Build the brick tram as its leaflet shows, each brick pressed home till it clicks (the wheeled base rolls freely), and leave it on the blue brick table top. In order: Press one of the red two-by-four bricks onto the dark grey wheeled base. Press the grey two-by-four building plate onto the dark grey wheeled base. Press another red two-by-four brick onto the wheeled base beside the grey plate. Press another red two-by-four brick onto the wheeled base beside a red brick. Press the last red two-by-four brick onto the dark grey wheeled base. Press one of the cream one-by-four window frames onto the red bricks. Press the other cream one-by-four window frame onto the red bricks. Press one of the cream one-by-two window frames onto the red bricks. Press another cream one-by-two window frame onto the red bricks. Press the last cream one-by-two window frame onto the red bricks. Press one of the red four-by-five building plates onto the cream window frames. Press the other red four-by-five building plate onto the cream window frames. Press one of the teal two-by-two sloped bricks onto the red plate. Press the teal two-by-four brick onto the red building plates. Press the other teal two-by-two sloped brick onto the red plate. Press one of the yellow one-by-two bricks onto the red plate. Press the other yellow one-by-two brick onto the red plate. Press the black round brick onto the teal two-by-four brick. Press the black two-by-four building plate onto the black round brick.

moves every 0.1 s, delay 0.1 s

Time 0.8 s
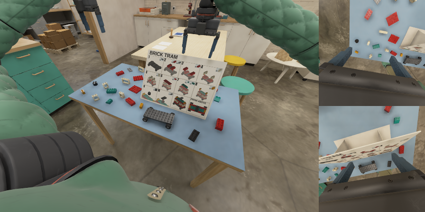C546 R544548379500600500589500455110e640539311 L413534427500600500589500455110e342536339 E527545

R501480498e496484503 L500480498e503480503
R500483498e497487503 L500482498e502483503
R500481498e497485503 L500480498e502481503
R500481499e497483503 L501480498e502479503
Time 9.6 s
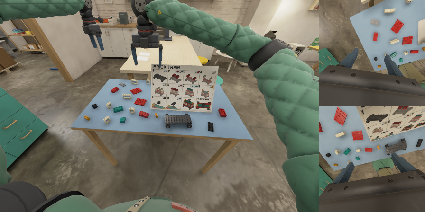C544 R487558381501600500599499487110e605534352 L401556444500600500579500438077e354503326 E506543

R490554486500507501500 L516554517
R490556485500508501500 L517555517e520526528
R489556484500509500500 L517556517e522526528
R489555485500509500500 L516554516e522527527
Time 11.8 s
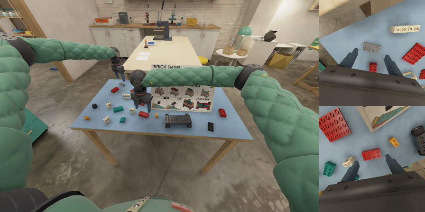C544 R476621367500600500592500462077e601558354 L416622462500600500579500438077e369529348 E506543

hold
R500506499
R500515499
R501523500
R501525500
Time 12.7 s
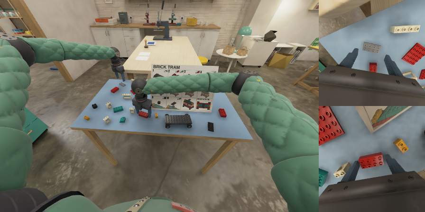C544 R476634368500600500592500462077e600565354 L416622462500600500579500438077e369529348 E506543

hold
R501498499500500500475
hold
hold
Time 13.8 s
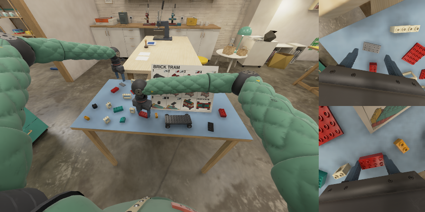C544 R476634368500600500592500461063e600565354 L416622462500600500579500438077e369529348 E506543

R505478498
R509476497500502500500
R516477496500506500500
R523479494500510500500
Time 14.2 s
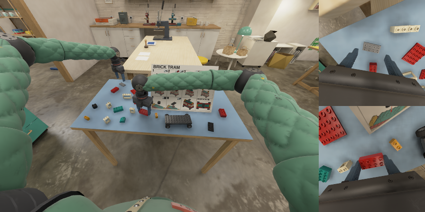C544 R478627367500600500592500460063e603561354 L416622462500600500579500438077e369529348 E506543

R531483493500514500500
R537486491500519500500
R544491489499525500500
R550494487499530500500e545499479
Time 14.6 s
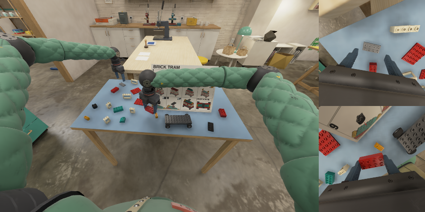C544 R490620365500600501582501443063e615558349 L416622462500600500579500438077e369529348 E506543

R555497487499534500500
R555498487500535500500
R555500487500534500500
R555500487500532499500
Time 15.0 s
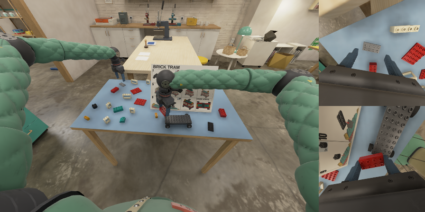C544 R511618360499600500546501411063e635557339 L416622462500600500579500438077e369530348 E506543

R550501488499527499500
R543502489499520500500e535503470
R532504492500512500500e525503477
R522505495500507500500e517504484
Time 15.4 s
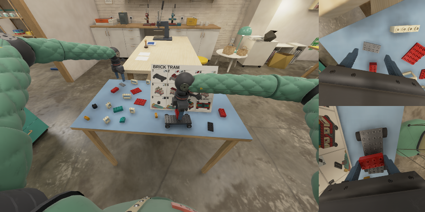C544 R531620356499600500509500400063e654558325 L415622462500600500579500438077e368530348 E506543

R511508497
R504507499500501500500
R501504499
hold
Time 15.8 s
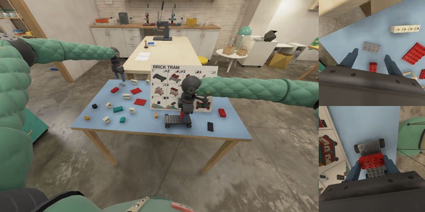C544 R537623355500600500502500400063e658560320 L415622462500600500579500438077e368530349 E506543

hold
hold
hold
hold
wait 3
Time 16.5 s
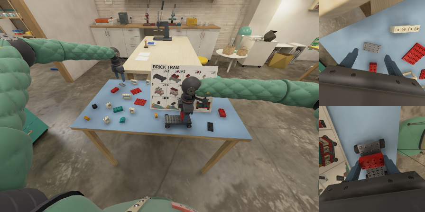C544 R538623354500600500502500400063e659560320 L415622462500600500579500438077e368530348 E506543

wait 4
R500501499
R500503499
R500504499
R500504499
R500503499
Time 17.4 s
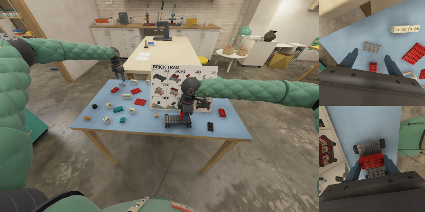C544 R537625354499600500502500400063e658561320 L415622462500600500579500438077e368530348 E506543

R501502499
hold
hold
hold
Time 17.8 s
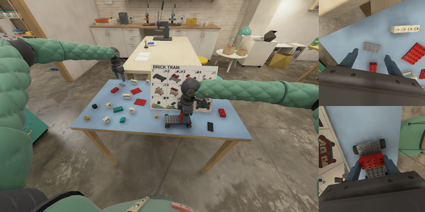C544 R537626355500600500502500400063e658561320 L415622462500600500579500438077e368530349 E506543

R501508499
R501513499
R501513499
R501511499500500500500
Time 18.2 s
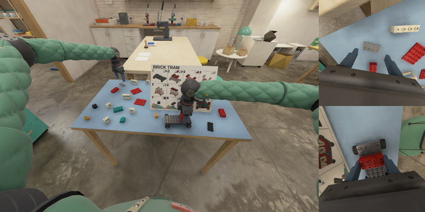C544 R537627355500600500502500400063e658562321 L415622462500600500579500438077e368530349 E506543

hold
hold
R502505499 L501506500
R501500499 L501514500500501500500
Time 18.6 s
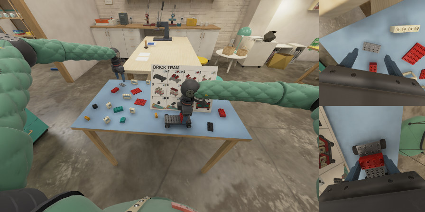C544 R537627355500600500502500400063e658562321 L415622463500600500579500439077e369530350 E506543

R501499499 L501523499e505527508
L500526499e505530508
L499522498
L500512499
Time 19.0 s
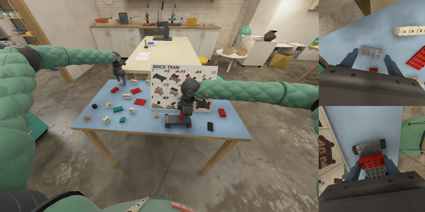C544 R537626355500600500502500400063e658562320 L415631463500600500578499438077e368537350 E506543

hold
L501499499
R501499499500500500510 L500498499500500501475
hold
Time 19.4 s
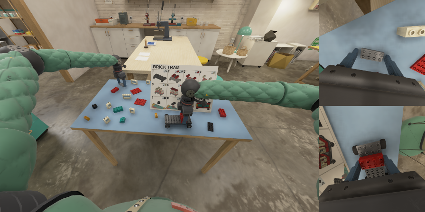C544 R537627354500600500502500400063e658562320 L415635463500600500578500438077e368540350 E506543

hold
hold
hold
hold
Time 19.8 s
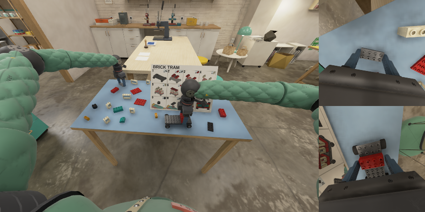C544 R537627354500600500502500400073e658562320 L415635463500600500578500438063e369540350 E506543

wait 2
R500490499 L501490498501500500500
R500479499 L502481497
R500461499e499482502 L503472494
R501448498500500500505e499474502 L506469490500501500500
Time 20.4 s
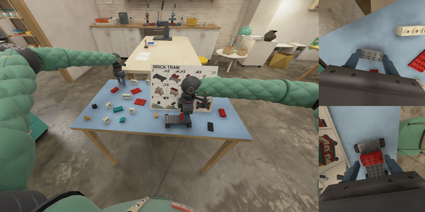C544 R537621354500600500502500400073e658560320 L415631462500600501578501438063e367538349 E506543

R501438499e498468501 L509470484500502500500
R500438499500501500500 L513476478499503500500e499491497
R500439500500502500500 L516480473499503500500
R501446500500504500500 L519484469500504500500
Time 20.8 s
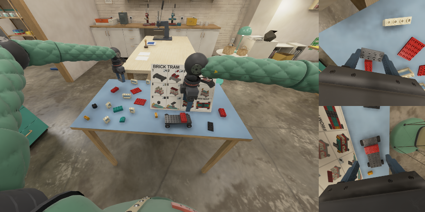C544 R537596355500600500501500400078e658547320 L420619455500600501576500435063e364531346 E506543

R503453501500504500500 L521490465500505500500
R504457504500504500500 L522492464499506500500e495496495
R507463508500505500500 L522495463499506500500e496494495
R509466512500505500500 L523497462500506500500
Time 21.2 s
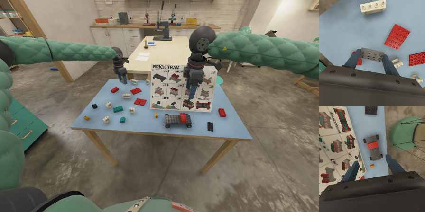C544 R538576356500600501495500400078e658537319 L428616441500600501571501430063e358527340 E506543

R513470517499505500500 L523498462500506500500
R515473521500505500500 L523499462499507500500
R519479526500506500500e501494498 L523499462499507500500e500499499
R522484530500506500500e501496498 L523498462499507499500e500497499
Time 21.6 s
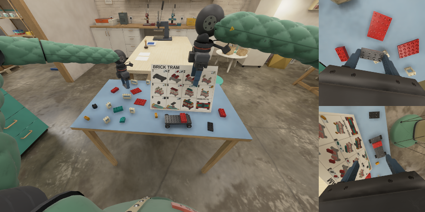C544 R543565364499600500487500401078e658532318 L438616426500600501564501423063e354525337 E506543

R524489535501507500500 L522497463500507499500e501497500
R526493539501508500500 L522499463500508500500
R531497545500509499500 L523499462500508500500
R534499549500510499500 L523499463499508500500
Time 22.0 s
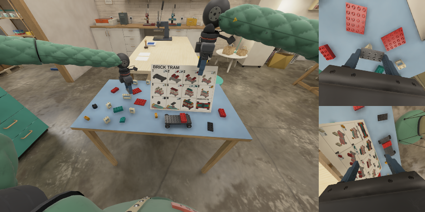C544 R553561380499600500477500403078e660530316 L447616410500600501555501417063e352523334 E506543

R536499552501511500500 L523498462499508500500e505499504
R536499551501511500500e493502507 L522498463500508500500e505496504
R536499551501511499500 L523498463500508500500
R536498553501512499500 L524499462499508500500
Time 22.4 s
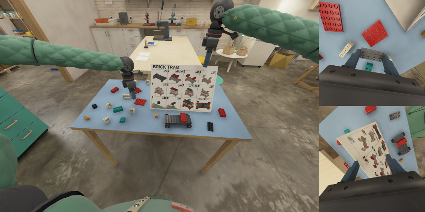C544 R568561402500600499462499408078e659531317 L456616395500600501545501411063e351522333 E506543

R533499551501511500500 L525499465499508500500
R532499548501510500500 L527499467500508500500e514497512
R529500543501509499500 L530498468500508500500e519495515
R525502536501507499500 L532498470500508500500e523496518
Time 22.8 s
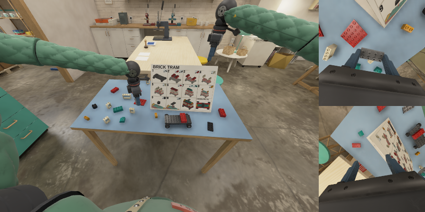C544 R582561424499600499448499415078e654532321 L467616380500600501534501406063e355520336 E506543

R522507532501506499500 L534498472500508500500e526498520
R520511530501506500500 L535499475500508499500e529498521
R517518527501506500500 L536499478499507499500e532498522
R515522523501506499500 L538499480499507500500e537498524
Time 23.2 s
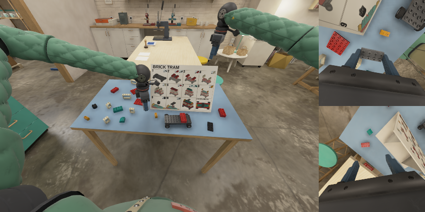C544 R591565437499600499440499420078e649533326 L481616370500600501523501403063e364517342 E506543

R512529519501505499500 L540499482500507500500e539500524
R510532515501505500500 L540498485500507500500e539501523
R507536509501504500500 L540498486500506499500e540500521
R504539505501504500500 L541499486500506499500
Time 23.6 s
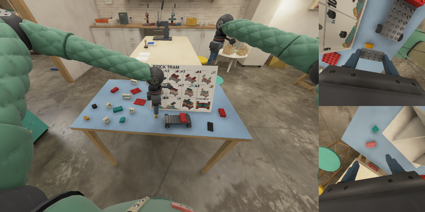C544 R596578445500600500434500425078e646537329 L498616363499600500514500401063e379515351 E506543

R501548502501505499500 L541500487500506500500
R500554501500505499500 L541500488500505500500
R499558499 L540500488500504499500e543503516
R499556499e493527507 L538501488500504499500
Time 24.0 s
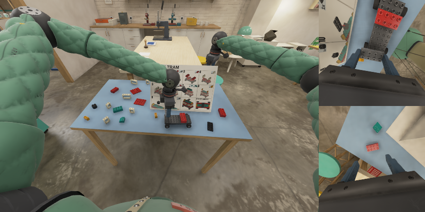C544 R597599447500600500429500429078e647546330 L515616358499600500506500400063e396514359 E506543

R498549499501500500500 L532502489501504499500
R498537499 L523505491
R498525498 L513507494500501500500
R499513499 L503508498
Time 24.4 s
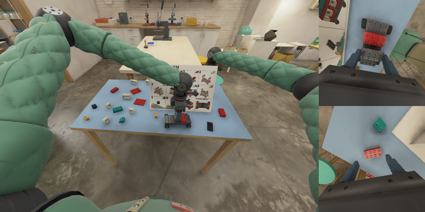C544 R596619446500600500429500429078e646555330 L527619354500600500502500400063e410514363 E506543

R499505499 L499505499
R499501499
hold
hold
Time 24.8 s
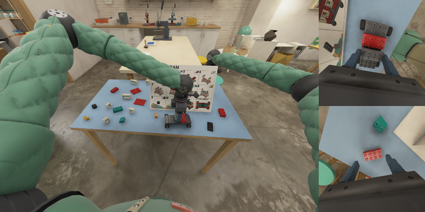C544 R597622446500600500429500429078e647557330 L528621354500600500501500400063e413516364 E506543

hold
L499499500
R497498500 L498500500
hold
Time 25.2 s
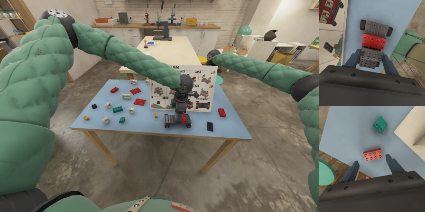C544 R597622447500600500429500429078e647557330 L528621354500600500501500400063e412516364 E506543

hold
hold
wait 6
L500503500
L500507501
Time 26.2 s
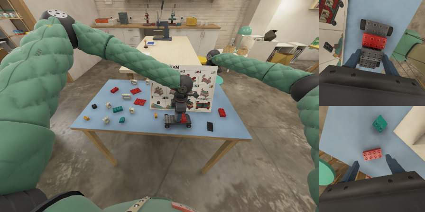C544 R596622447500600500429500429078e646557330 L528621354500600500501500400063e412516364 E506543

L501508500
L501507500
L501506499
L500504499
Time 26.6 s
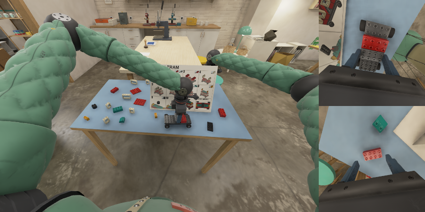C544 R596622447500600500429500429078e646557330 L528625354500600500501500400063e414519365 E506543

L499503499
hold
L499500499
L499500499
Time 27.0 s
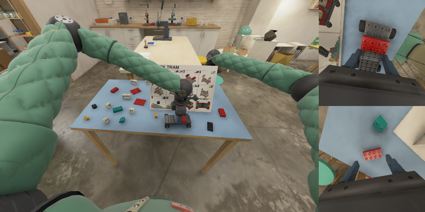C544 R596622447500600500429500429078e646557330 L529626354500600500501500400063e414520365 E506543

hold
hold
L499507499
L499512499e504511504
